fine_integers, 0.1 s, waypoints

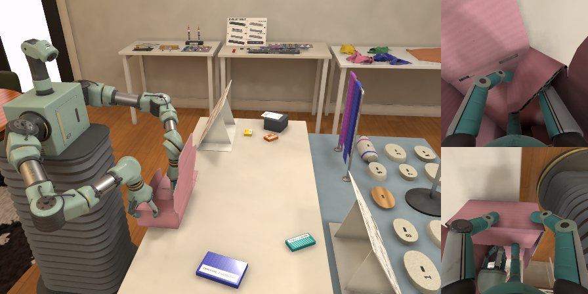R 449 -188 76, 8 25 -96, -87 49 5, 69, tips 0 -38 147, 34 20 147, -42 27 144. L 523 17 16, 3 0 -100, 99 10 3, 0, tips 0 3 145, 11 -4 145, -6 -5 145. Base. Camera 896 -1203 942, -13 86 -48, 99 14 -2
44902,-18848,7583,-14740,25321,2616,6898,0,-3811,14674,3416,2009,14681,-4208,2652,14388,52290,1714,1603,20918,23069,318,0,0,323,14514,1113,-385,14484,-579,-527,14507,0,0,0

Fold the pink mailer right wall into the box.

44723,-19118,4890,-14937,25865,444,5503,0,-3311,14674,3016,1710,14681,-3173,1835,14629,51874,1854,-397,21163,23256,35,0,0,-600,14005,-300,193,13794,596,324,13767,11,61,6
